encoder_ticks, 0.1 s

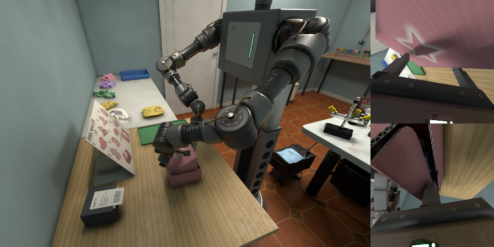R joints 64 7 -123 104 -12 -49 58, 379 81 111, 34 53 -78, -93 4 -37, 0. L joints 56 20 -84 64 -56 13 83, 500 61 96, -19 -61 -77, 63 53 -57, 109. Torso joints 904. Base. Camera 645 684 667, -29 -80 -53, -94 35 0
2772,2131,652,3237,1914,1487,2709,0,2690,2279,1096,2780,1407,2191,2987,109,904,0,0,2048

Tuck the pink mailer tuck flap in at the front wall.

2762,2129,645,3227,1929,1485,2696,0,2681,2263,1086,2739,1413,2207,2967,109,904,0,0,2048
